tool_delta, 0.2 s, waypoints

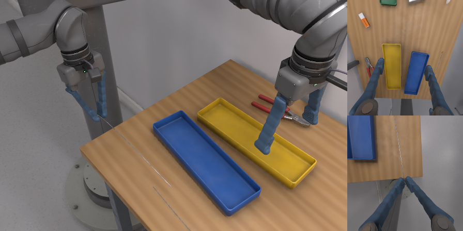R -206 610 616, 13 98 -13, -71 0 -71, 5. L 218 497 449, 0 100 1, -83 0 -56, 120. Camera 691, -1 71 71, 100 2 0

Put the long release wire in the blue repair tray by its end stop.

R545458488499504506501 L501500500500500500500
